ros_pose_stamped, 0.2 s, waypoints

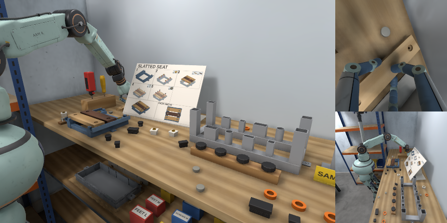R 711 220 25, 47 1 -88, 46 -86 24, 32, tips 0 -33 146, 7 4 138, -24 22 145. Base. Camera -114 -726 354, 74 60 -30, 62 -78 -2
pose: {position: {x: 0.7108, y: 0.2197, z: 0.0253}, orientation: {x: 0.935, y: 0.262, z: 0.233, w: 0.061}}
gripper: {position: 0.0324}
thumb: {thumb_x: 0.0000, thumb_y: -0.0326, thumb_z: 0.1461}
index: {index_x: 0.0069, index_y: 0.0037, index_z: 0.1377}
middle: {middle_x: -0.0235, middle_y: 0.0222, middle_z: 0.1455}
base: {forward: 0.0000, left: 0.0000, turn_left: 0.000}

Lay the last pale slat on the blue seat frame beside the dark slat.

pose: {position: {x: 0.7041, y: 0.2217, z: 0.0283}, orientation: {x: 0.936, y: 0.258, z: 0.233, w: 0.062}}
gripper: {position: 0.0174}
thumb: {thumb_x: 0.0000, thumb_y: -0.0104, thumb_z: 0.1371}
index: {index_x: 0.0049, index_y: 0.0027, index_z: 0.1367}
middle: {middle_x: -0.0065, middle_y: -0.0068, middle_z: 0.1335}
base: {forward: 0.0000, left: -0.0002, turn_left: 0.000}
